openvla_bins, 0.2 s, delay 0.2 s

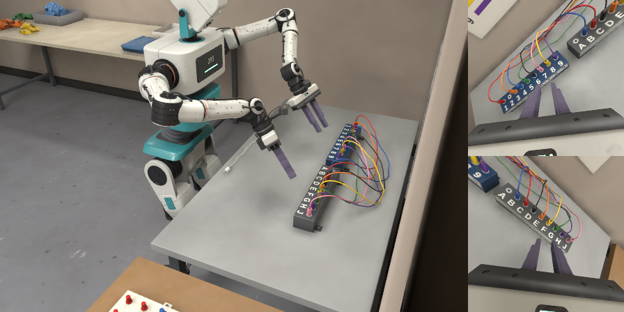R 193 58 1416, 52 83 21, 0 24 -97, 28. L 356 -118 1697, 53 83 20, -76 56 -33, 28. Base. Camera 923, -2 -85 -52

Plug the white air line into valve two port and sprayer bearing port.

117 124 126 116 102 131 55 123 119 136 149 146 139 55 128 128 128
